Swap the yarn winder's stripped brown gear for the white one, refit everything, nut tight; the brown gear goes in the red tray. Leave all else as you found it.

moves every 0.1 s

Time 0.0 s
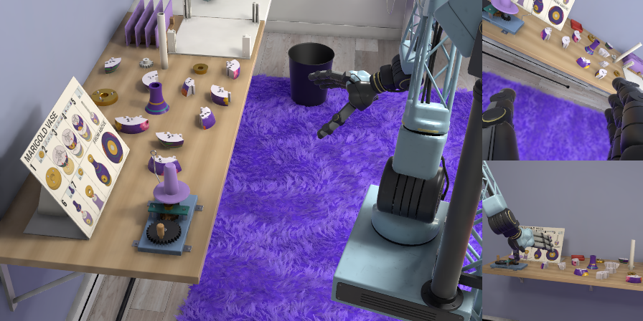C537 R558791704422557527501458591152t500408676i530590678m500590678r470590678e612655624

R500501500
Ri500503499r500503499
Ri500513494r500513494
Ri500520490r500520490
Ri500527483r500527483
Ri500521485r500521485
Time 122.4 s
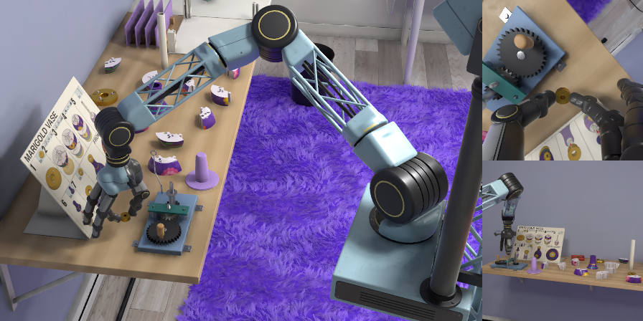C537 R420823624499600500415499448020t500477675i530596675m500521677r470596676e522712663

R546480525500499499500e546473517
R546484525e546476515
R546490525e545479514
R539500521
R526511514
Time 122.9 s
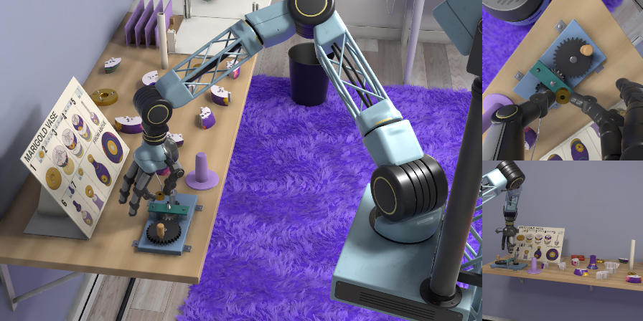C537 R443816636499600500415499447020t500477675i530595676m500521677r470595677e543701670

R512518507
R504518502
R501512501
hold
hold
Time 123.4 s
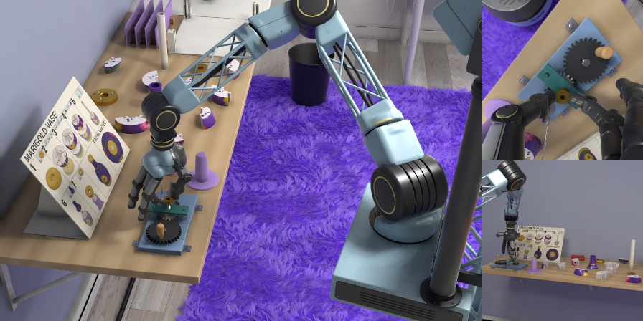C537 R446823638500600500415500447020t500477675i530595676m500521677r470595677e544702672

hold
R501505499
R501509499
R500510500
R500507500
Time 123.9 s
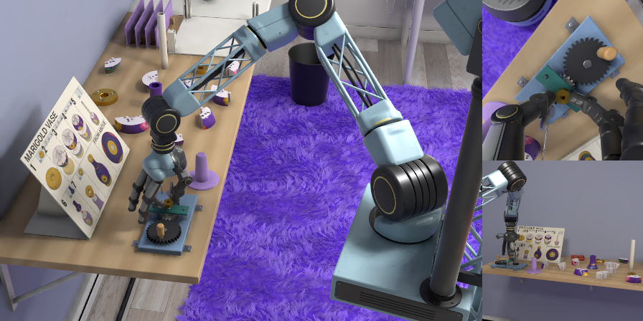C537 R446825638500600500415500447020t500477675i530595676m500521677r470595677e543703672

R500504500
hold
hold
R500501500500518500500e500493495
R500501500500538500500
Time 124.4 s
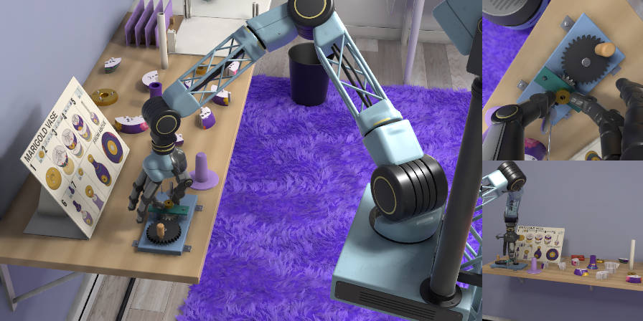C537 R446826638500600500408500461020t500477675i530595676m500521677r470595677e543703671

R500501499500549500500t500512496m500482493e497480482
R500501499500549500500
R500501500500549500500m500483494e496481481
R500501500500550500500
R500501500500547500500t500512496e495481479
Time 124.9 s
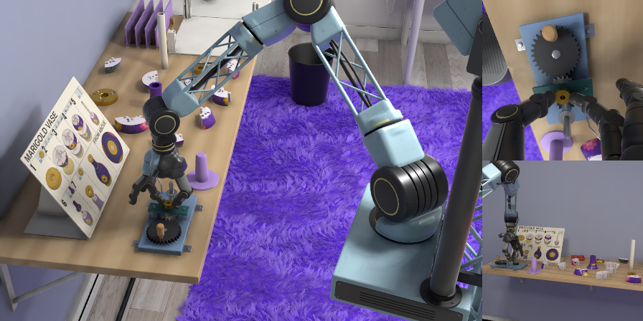C537 R446826638500600499411500545020t500477675i530595676m500521677r470595677e540694662

R500501500500542500500e496484481
R500501500501532500500t500506498m500491497
R500501500501519500500t500501500m500499500
Rt500499500m500501500
R499501500500499500500
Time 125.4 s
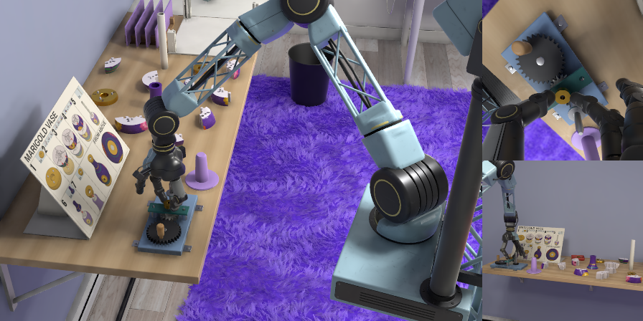C537 R446826638500600500434500576024t500475676i530595676m500522678r470595677e537688655

R499501499500486500500t500499500m500501500e505504509
R500501499500468500500
R501501500499455500500t500497500m500503500
R500501500499451500500t500497499m500503499e510516522
R500501500500451500500t500497499m500503499
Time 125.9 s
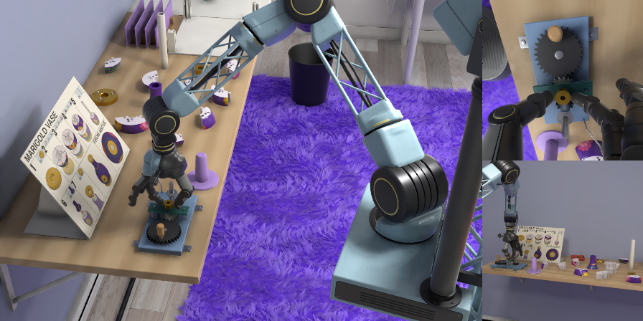C537 R446826637500600500402500522030t500472675i530595676m500525677r470595677e540694662

R500501501500451500500t500498500i500512494m500502500r500512493e508518521
R500501500500452500500i500517491m500501501r500520488
R500502500500457500500t500502501i500527482m500499501r500527481e507518518
R500502500500465500500t500506501m500495501
R500501500500477500500t500504500
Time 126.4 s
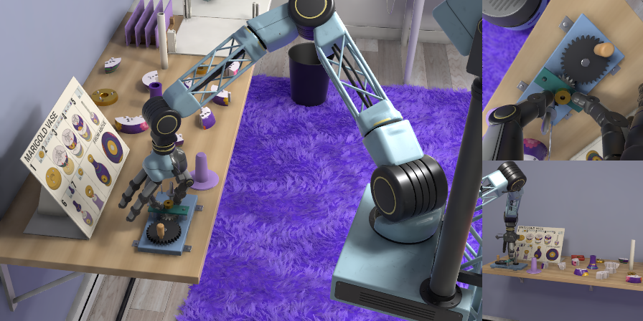C537 R446826638500600500413500451027t500474676i530622659m500524678r470622658e543703672

R500501500500489500500t500505500m500495500r500504497
Rt500502500m500498500
R500501500t500505498i500499501m500492497r500499501
R500501500500511500500t500509497i500493506m500485495r500494505
R500501500500529500500t500512495m500481492r500493506e498487490
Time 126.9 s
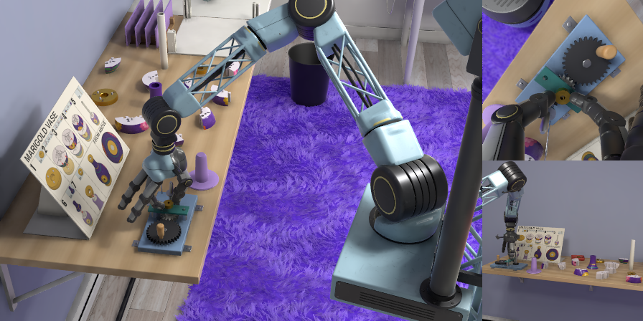C537 R446826638500600500411500454021t500477675i530621660m500521678r470621659e543703672

R500500499500543500500i500492506r500492506
R500501500500548500500t500512496i500492506m500481493r500492506e496480482
R500500500500548500500i500492506r500492506
R500500500500548500500i500492505r500492505e496481480
R500500500500549500500i500492505r500492505
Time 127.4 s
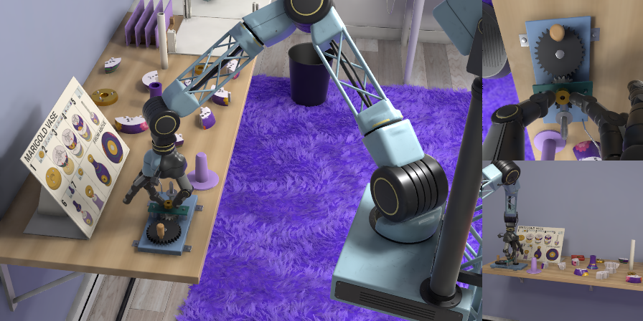C537 R446826638500600500406500535020t500477675i530608669m500521678r470609668e540695663

R500500500500545500500i500492505r500492505e496483480
R500500500500539500500t500510497i500494503m500485495
R500501500500526500500t500504499i500500499m500494498r500501500
R500500500501514500500t500499500i500505497m500501500r500505497
R500501500500503500500
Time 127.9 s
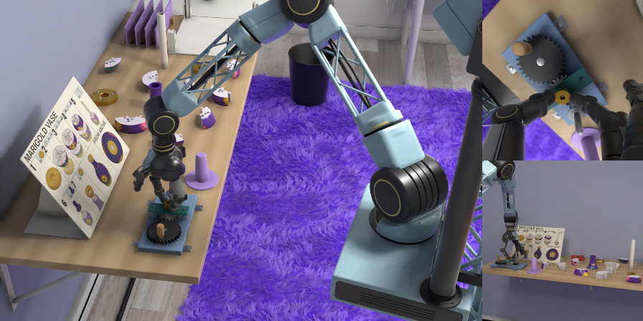C537 R446826638500600500435500576023t500475676i530606670m500522678r470607670e538689655

R500501500500495500500t500499500e503501504
R500502500500479500500m500500499e506507512
R500501500500462500500t500498500m500502500
R500501500500452500500t500496500m500505500e509515521
R500501500500450500500t500496499
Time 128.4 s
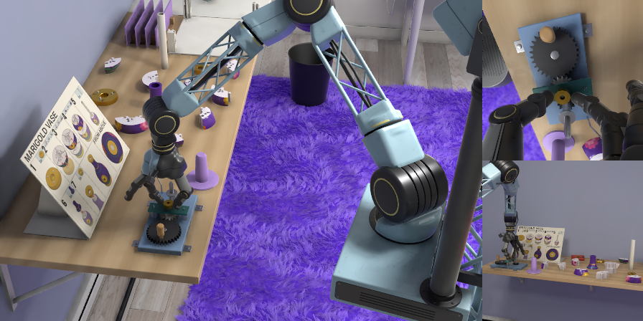C537 R446826637500600500408500540028t500473676i530608670m500525678r470609669e540693661

R500502500500451500500i500501499r500501499e508518521
R500501500500452500500t500499500i500509494m500501500r500508494
R500501500499453500500i500517487m500499500r500516488e507518519
R500501500500460500500t500504501m500495500
R500502500500469500500t500508500e504512512
